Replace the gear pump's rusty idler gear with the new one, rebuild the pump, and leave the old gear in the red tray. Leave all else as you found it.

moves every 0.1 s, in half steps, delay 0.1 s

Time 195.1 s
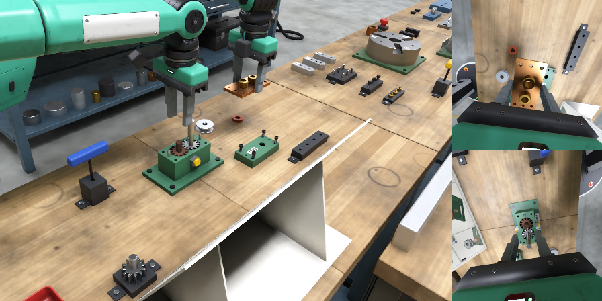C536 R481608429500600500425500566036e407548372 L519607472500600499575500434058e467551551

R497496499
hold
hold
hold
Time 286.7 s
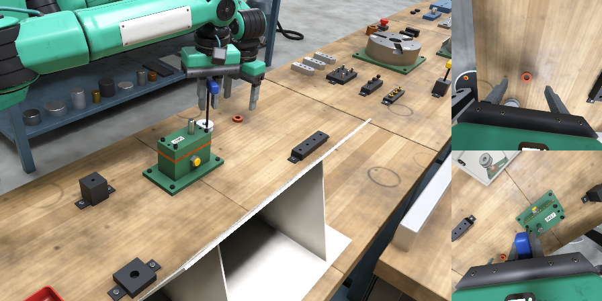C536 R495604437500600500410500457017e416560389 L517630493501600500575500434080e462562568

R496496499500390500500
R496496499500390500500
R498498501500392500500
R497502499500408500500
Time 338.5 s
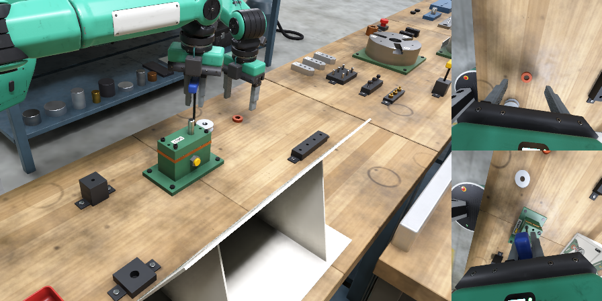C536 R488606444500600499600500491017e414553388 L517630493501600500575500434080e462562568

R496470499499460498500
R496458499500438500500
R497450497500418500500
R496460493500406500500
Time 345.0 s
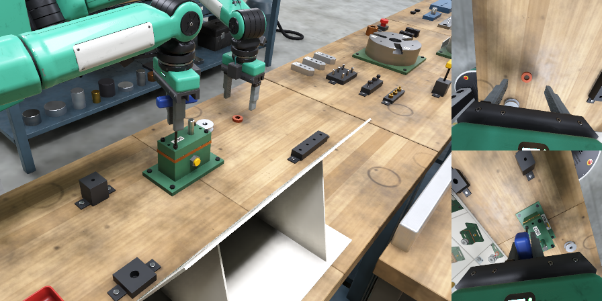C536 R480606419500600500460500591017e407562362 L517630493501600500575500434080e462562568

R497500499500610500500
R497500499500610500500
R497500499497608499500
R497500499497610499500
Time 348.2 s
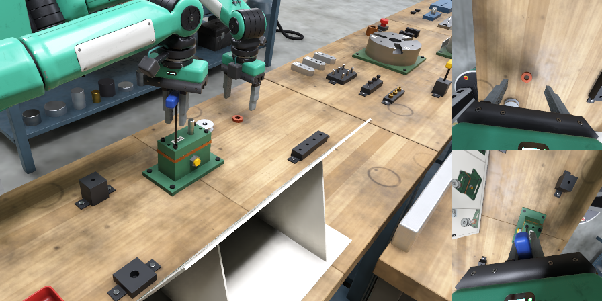C536 R480604420500600499401500512017e408564363 L517630493501600500575500434080e462562568

R496496499500390500500
R498496501500390500500
R497498499500390500500
R496500499500390500500
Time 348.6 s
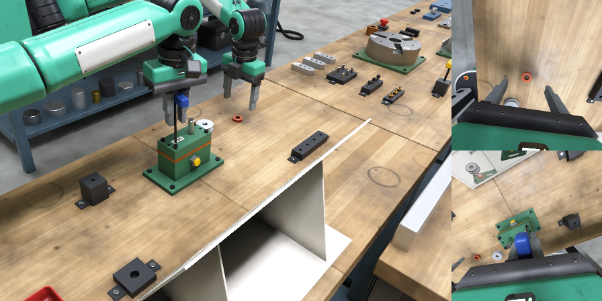C536 R480604420501600499423500436017e408566363 L517630493501600500575500434080e462562568

R496498499500390500500
R497498499501392502500
R497500499501408502500
R496504499500430500500
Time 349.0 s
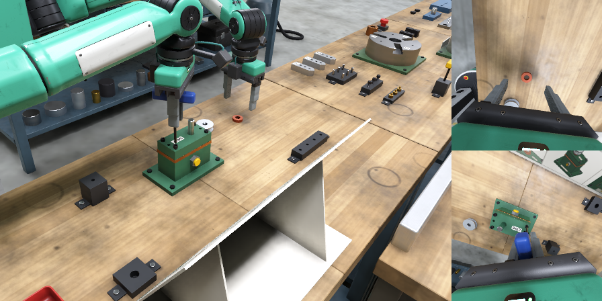C536 R480604419500600500492500400017e408567363 L517630493501600500575500434080e462562568

R496504499499460498500
R497504499
R497506499500498500500
R497506499
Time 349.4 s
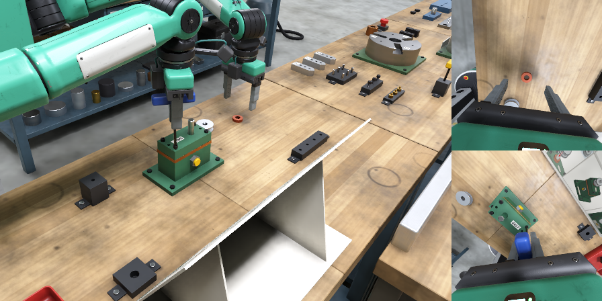C536 R480605419500600499526499403017e408568362 L517630493501600500575500434080e462562568

hold
hold
R496500499500526500500
R497500499500556500500
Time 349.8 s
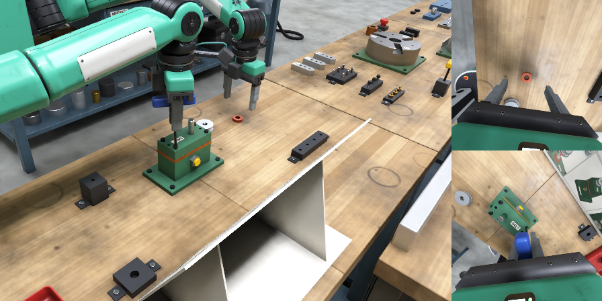C536 R480606419500600500526500403017e409569362 L517630493501600500575500434080e462562568

R497500499500584500500
R497500499500600500500
R498500501499608498500
R498500501499610498500
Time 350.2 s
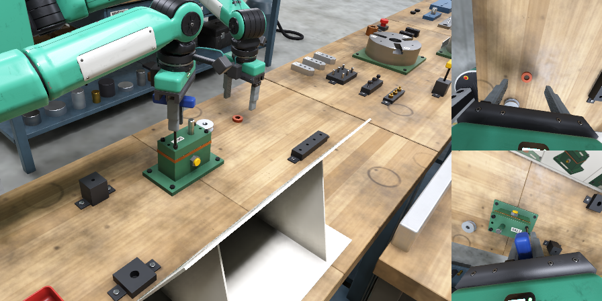C536 R480606419500600500470500405017e408568362 L517630493501600500575500434080e462562568

R498500501500610500500
R497500499500608500500
R497500499499610498500
R497500499499610498500
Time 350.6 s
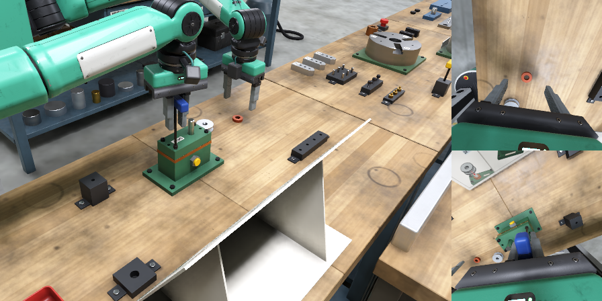C536 R480606420500600499410499456017e408567363 L517630493501600500575500434080e462562568

R497500499499610498500
R497500499499608498500
R497500499499610498500e499486503
R497500499499610498500
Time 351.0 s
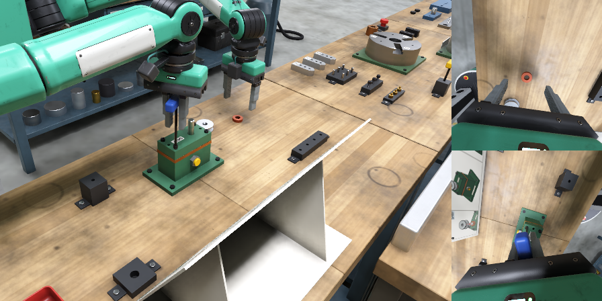C536 R480606420500600499406500534017e408565362 L517630493501600500575500434080e462562568

R497500499499610498500
R497500499499610498500
R497500499500610500500
R499500498500610500500
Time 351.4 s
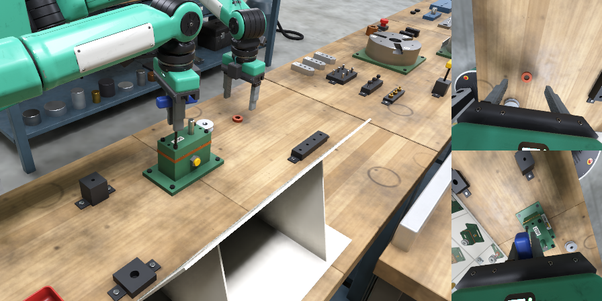C536 R480606420500600499460501592017e407562362 L517630493501600500575500434080e462562568

R497500499499610498500
R497500499499608498500
R497500499499608498500
R497500499500610500500
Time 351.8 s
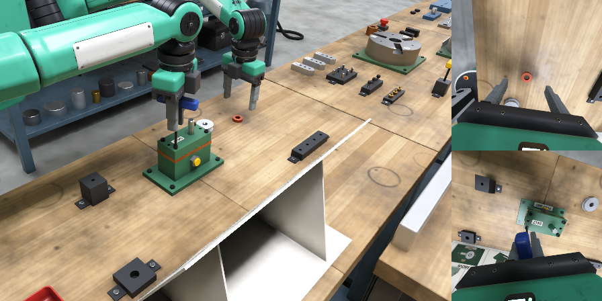C536 R480606420500600500539500592017e407560362 L517630493501600500575500434080e462562568

R497500499498610501500
R497500499498610501500
R497500499499610498500
R497500499499608498500
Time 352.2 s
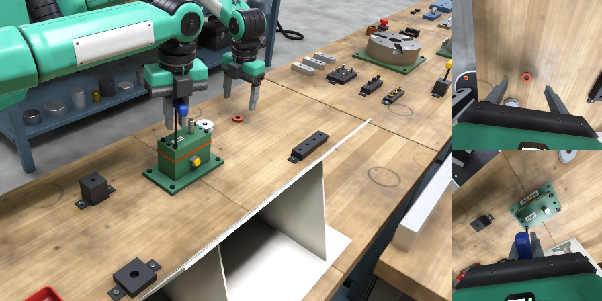C536 R480606420500600499593500535017e406558363 L517630493501600500575500434080e462562568

R497500499500592500500
R497498499500572500500
R497492499500540500500
R497486499500510500500
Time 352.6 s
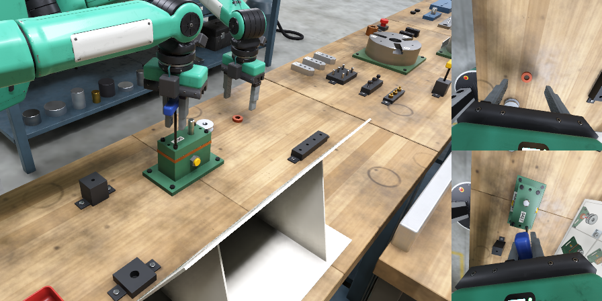C536 R480606420500600500595500469017e406555363 L517630493501600500575500434080e462562568

R497484499500474500500
R496488499499444498500
R496494499499418498500
R497498499500402500500
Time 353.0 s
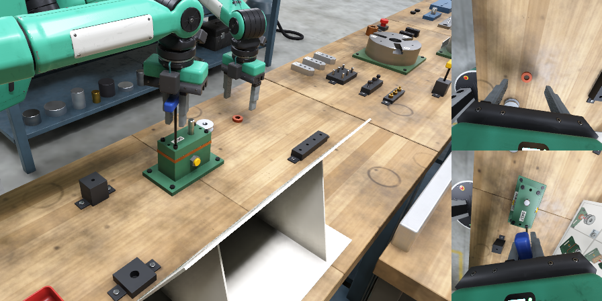C536 R480604420500600500599500483017e406555363 L517630493501600500575500434080e462562568

R497498499500392500500
R497498499500392500500
R497498499500390500500
R498498501500390500500
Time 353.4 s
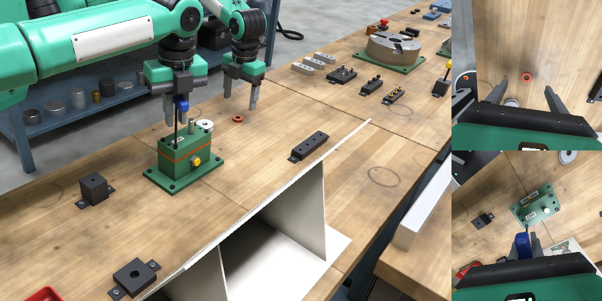C536 R480604419500600499583500555017e406558363 L517630493501600500575500434080e462562568

R496498501500390500500
R496498499500390500500
R497498499500390500500
R497498499502390499500
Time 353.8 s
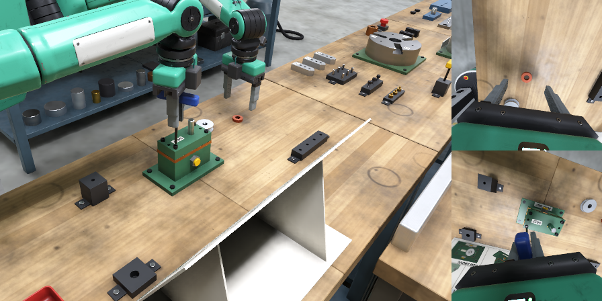C536 R480604420500600499517501599017e407560363 L517630493501600500575500434080e462562568

R496498501502390499500
R497498499500390500500
R497496499500390500500
R496498501500390500500
